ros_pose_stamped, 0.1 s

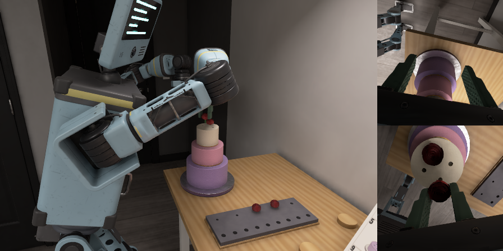R 415 22 1177, 0 0 -100, 70 -72 0, 30. L 403 287 1155, 0 -16 -99, 100 0 0, 70. Base. Camera 72 -913 1478, 27 91 -33, 96 -29 -1
right_pose: {position: {x: 0.4148, y: 0.0222, z: 1.1773}, orientation: {x: 0.926, y: 0.377, z: 0.000, w: 0.002}}
right_gripper: {position: 0.0298}
left_pose: {position: {x: 0.4028, y: 0.2866, z: 1.1555}, orientation: {x: 0.703, y: 0.706, z: -0.057, w: 0.056}}
left_gripper: {position: 0.0700}
base: {forward: 0.0000, left: 0.0000, turn_left: 0.000}

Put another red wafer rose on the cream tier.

right_pose: {position: {x: 0.4146, y: 0.0218, z: 1.1747}, orientation: {x: 0.926, y: 0.377, z: 0.000, w: 0.002}}
right_gripper: {position: 0.0284}
left_pose: {position: {x: 0.4028, y: 0.2867, z: 1.1555}, orientation: {x: 0.703, y: 0.706, z: -0.057, w: 0.056}}
base: {forward: -0.0001, left: 0.0001, turn_left: 0.000}
